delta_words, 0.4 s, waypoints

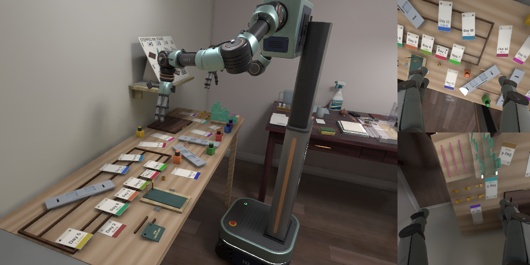R 114 382 1800, 0 100 0, -50 0 -86, 126, tips 0 -75 146, 12 74 147, -12 74 147. L -139 368 1077, -9 99 -5, 9 5 99, 126, tips 0 75 145, 12 -74 147, -12 -74 147. Base. Camera 615, 2 39 92, 100 -5 0

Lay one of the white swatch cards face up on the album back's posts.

R left 1 tipaway 0 L left 39 up 33 away 54 tipaway 4 ccw 17 tipright 5
